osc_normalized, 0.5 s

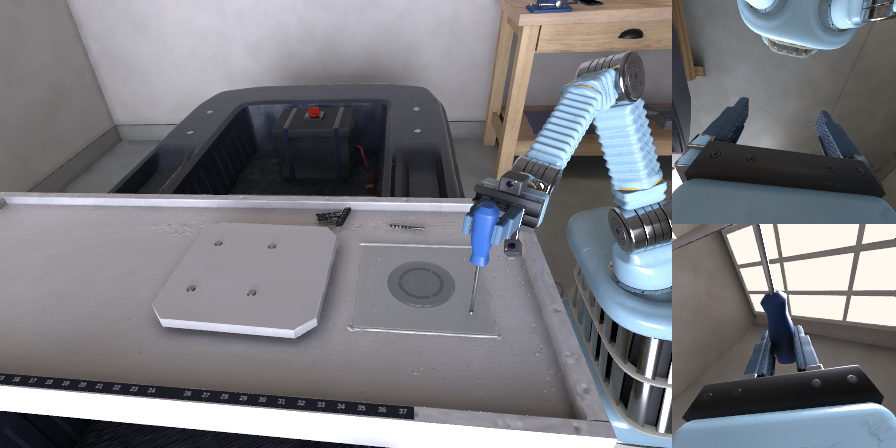R 448 -644 946, 85 -50 18, 51 86 0, 29. L 311 -31 962, 0 0 -100, 0 100 0, 94. Camera 925 -758 1298, -80 -14 -59, -13 99 -7

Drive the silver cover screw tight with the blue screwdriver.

[-0.001, 0.002, -0.002, 0.000, 0.003, -0.584, 0.99, 0.000, 0.000, 0.000, 0.000, 0.000, 0.000, -1.00]
